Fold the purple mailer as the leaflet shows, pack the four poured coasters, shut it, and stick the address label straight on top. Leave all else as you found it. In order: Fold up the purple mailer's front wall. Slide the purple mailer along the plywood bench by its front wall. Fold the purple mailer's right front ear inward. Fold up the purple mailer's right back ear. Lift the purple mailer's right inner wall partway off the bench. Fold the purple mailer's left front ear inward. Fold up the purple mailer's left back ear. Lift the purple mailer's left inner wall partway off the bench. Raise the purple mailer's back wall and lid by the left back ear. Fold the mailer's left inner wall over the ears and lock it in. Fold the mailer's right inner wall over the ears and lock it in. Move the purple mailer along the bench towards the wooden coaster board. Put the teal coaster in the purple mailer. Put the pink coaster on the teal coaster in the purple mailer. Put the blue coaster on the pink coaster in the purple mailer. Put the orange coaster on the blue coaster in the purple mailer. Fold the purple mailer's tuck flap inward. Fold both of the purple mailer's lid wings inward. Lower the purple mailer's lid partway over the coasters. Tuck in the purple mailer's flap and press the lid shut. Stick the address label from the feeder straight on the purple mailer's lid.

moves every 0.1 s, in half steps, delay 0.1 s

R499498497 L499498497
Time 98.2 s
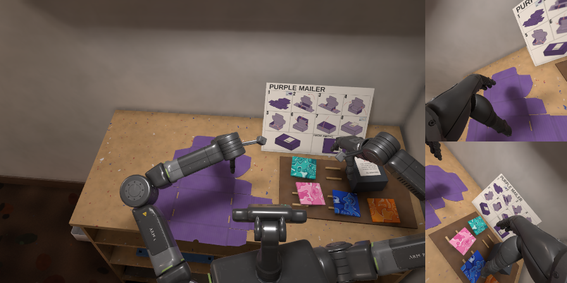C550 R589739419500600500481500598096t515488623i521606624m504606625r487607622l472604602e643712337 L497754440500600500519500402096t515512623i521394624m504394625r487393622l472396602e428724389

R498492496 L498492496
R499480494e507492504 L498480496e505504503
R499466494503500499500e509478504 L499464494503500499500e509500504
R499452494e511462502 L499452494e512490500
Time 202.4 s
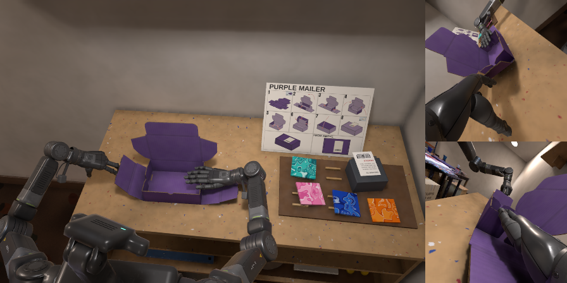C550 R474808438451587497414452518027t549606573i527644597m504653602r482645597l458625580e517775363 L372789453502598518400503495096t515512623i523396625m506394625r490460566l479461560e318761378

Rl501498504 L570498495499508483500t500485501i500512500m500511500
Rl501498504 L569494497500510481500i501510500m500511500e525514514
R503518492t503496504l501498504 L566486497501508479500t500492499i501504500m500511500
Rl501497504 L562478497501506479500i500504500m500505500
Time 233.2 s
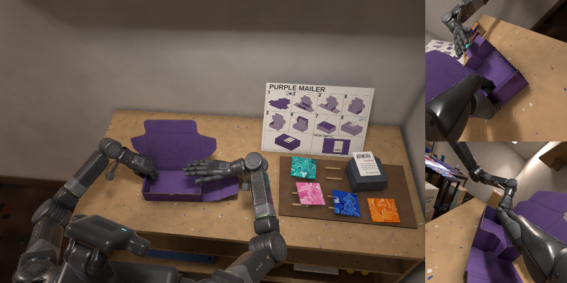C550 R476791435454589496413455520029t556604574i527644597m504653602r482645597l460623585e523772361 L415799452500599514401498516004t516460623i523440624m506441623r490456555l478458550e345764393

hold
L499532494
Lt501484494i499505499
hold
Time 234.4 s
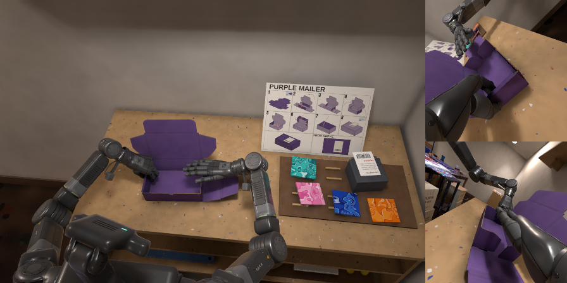C550 R476791436454589496413455520029t556604574i527644597m504653602r482645597l460623585e524772361 L414799452505599512401503516003t516460623i522441624m506442623r490456555l478458551e344766392

L498498496
Li498518492
Lt504466480i498517492m501513493
Lt505465479i498518492m501514492
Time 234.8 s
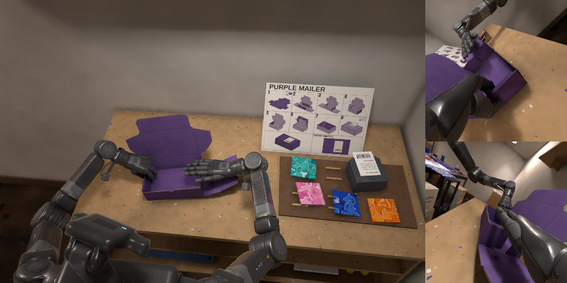C550 R476791436454589496413455520029t556604574i527644597m504653602r482645597l460623585e524772361 L414799452511599511402509516003t516459623i522440625m504442623r490456556l478458551e343767391

Lt505463478i498519492m501515492
Lt503469483i498515494m501512494l500500499
Lt502474487i499513495m501509496
Lt503470484i499515494m500511494
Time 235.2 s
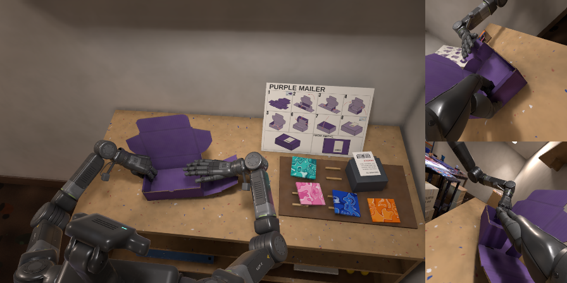C550 R476791436454589496413455520029t556604574i527644597m504653602r482645597l460623585e524772361 L414799452511599511402509516003t516459623i522440624m505442623r490456556l478458551e343767391

Lt503471485
Lt503470484
L501496498502500501500t504465479i497518492m500514492
L504488500505498508500t504463478i497519492m500515492l500500501
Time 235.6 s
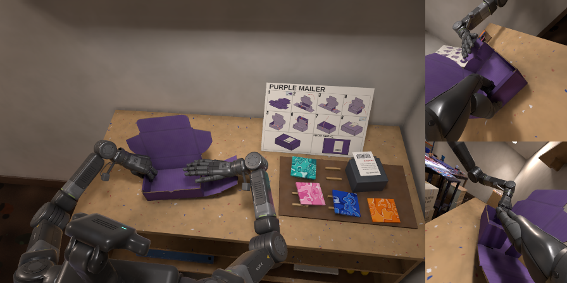C550 R476791436454589496413455520029t556604574i527644597m504653602r482645597l460623585e524772361 L414799451511599511402509516003t516460623i523440624m505442623r490456555l478458550e343767391

L504484500506498513500t504466480i497517492m501513493
L506488499505500515500t502473486i498514494m502510495r500500499
L504498498503500514500t501474488i498513495l501500500
L501498498502500508500t501473486i498515494
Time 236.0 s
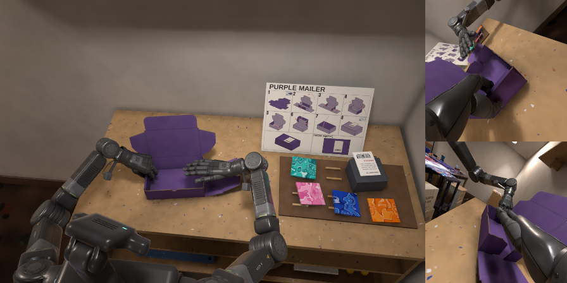C550 R476791436454589496413455520029t556604574i527644597m504653602r482645597l460623585e524772361 L415797452502599514401500516003t517459623i523439624m506442623r490456555l478458551e344764393

Lt501469483i498517493m500512494
L499498497t502465480i497519492m499514492r500501500
L499500497499500502500t502464478i497520491m499515491
Lm499515492
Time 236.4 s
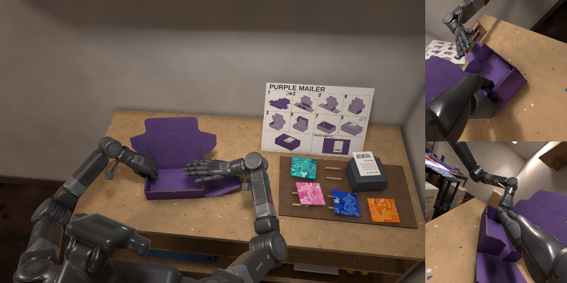C550 R476791436454589496413455520029t556604574i527644597m504653602r482645597l460623585e524772361 L415797452499599514401497516003t517459623i522439624m505442623r490457555l478458551e345764393

Lt502465479
hold
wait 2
L498496496
hold
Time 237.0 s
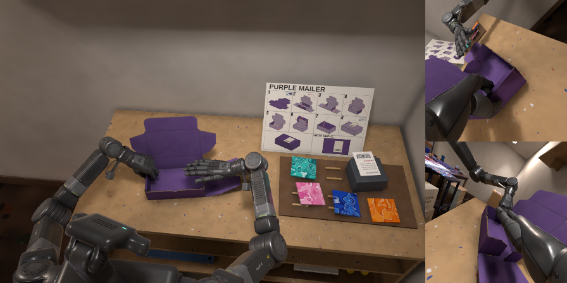C550 R476791436454589496413455520029t556604574i527644597m504653602r482645597l460623585e524772361 L415797452499599514401496516003t517459623i522439624m505442623r490457555l478458551e345764394

hold
hold
L500504500
L500510500
L499512497502500501500
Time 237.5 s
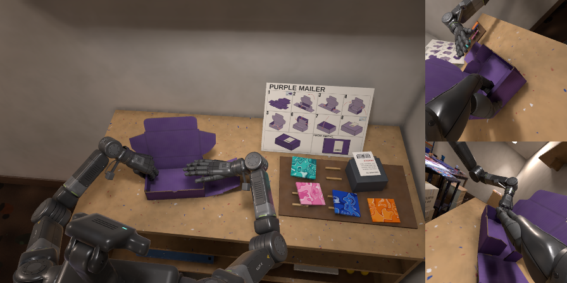C550 R476791436454589496413455520029t556604574i527644597m504653602r482645597l460623585e524772361 L415797452499599514401496516003t517459623i522439624m505442623r490457555l478458551e345764393

L499510497501500503500
L499510497
L499514497500500504500
L499518497
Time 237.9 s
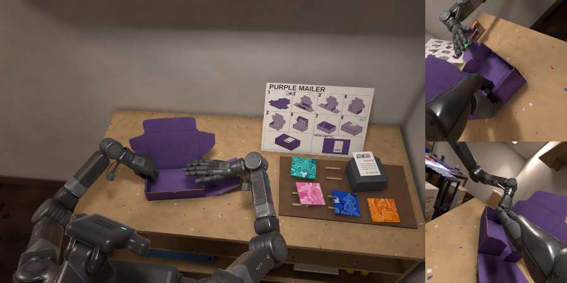C550 R476791436454589496413455520029t556604574i527644597m504653602r482645597l460623585e524772361 L415799452498599515401496516003t517459623i522440624m505443623r490457555l478458551e345764393

L499522497498502506500t501465479
L499528497498502506500
L499530497498500506500t505463477i498518492m500514493
L498530499498500506500
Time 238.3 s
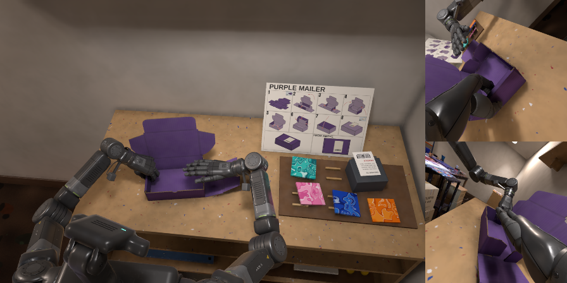C550 R476791435454589496413455520029t556604574i527644597m504653602r482645597l460623585e523772361 L415799452496599515402494516003t517459623i522440624m505443622r490457555l478458551e346764394

hold
hold
L498516496
L498504496
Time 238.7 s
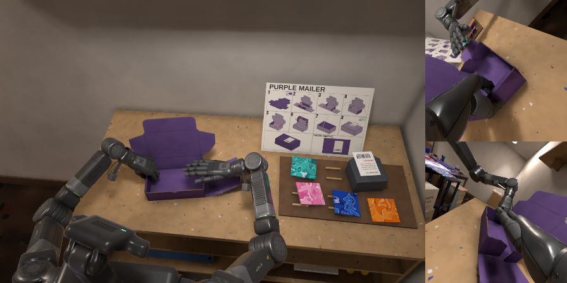C550 R476791435454589496413455520029t556604574i527644597m504653602r482645597l460623585e523772361 L415799452495599516402492516003t518459623i522441624m506443622r490457555l478458551e346764394

L498502496498506503500
L498502496499512502500
L499502494500514500500
L497502493500516500500
